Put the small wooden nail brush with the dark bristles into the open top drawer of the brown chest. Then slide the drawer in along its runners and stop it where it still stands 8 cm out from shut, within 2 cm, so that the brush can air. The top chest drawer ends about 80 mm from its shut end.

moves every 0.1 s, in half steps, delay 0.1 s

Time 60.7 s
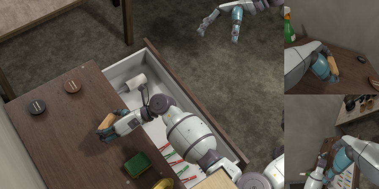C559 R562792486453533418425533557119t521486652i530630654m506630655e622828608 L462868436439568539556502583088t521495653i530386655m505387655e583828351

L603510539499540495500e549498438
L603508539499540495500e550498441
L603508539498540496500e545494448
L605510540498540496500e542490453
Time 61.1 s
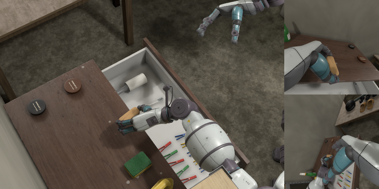C559 R562792485453533418425533557119t521486652i530630654m506630655e622828608 L487870445455571554578502562088t521495653i530386655m505387655e595827336

L602512540499540495500e542496458
L600516539499540495500e538498464
L592532537500536496500e532502470
L584552532499532497500e525508478
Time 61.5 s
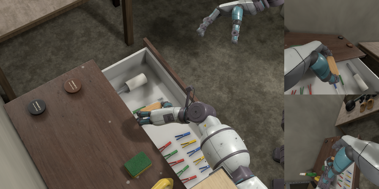C559 R562792486453533418425533557119t521486652i530630654m506630655e622829608 L508873454472573563592501540088t521495653i530386655m505387655e602827329

L560572524499524497500
L538586514499516497500
L519596507
L508596502501504498500e499536506
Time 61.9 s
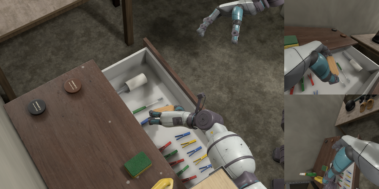C559 R562792486453533418425533557119t521486652i530630654m506630655e622828608 L517890457480574565596500529088t521495653i530386655m505387655e604833327

L500596500e497536510
L497592498e497536510
L498584496e498538511
L496570495e498534511
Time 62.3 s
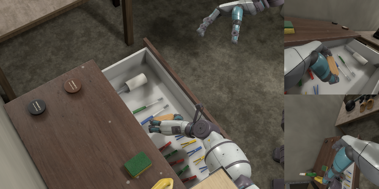C559 R562792486453533418425533557119t521486652i530630654m506630655e622828608 L517909457482574565596500528088t521495653i530386655m505387655e604840330

L495552497e498524508
L495540497
L497522498
hold
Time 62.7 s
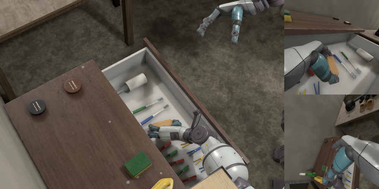C559 R562792486453533418425533557119t521486652i530630654m506630655e622828608 L516918456481574565596500528088t521495653i530386655m505387655e603844331

hold
hold
Li498512501m502505500
L500500500
L500504500
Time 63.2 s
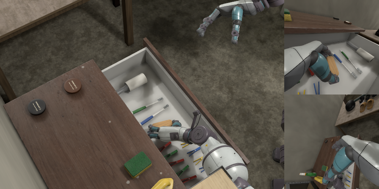C559 R562792486453533418425533557119t521486652i530630654m506630655e622828608 L516918456481573565596500528088t521495653i530386655m506387655e603845331

L500508500
L500512500
L500512500
L500512500
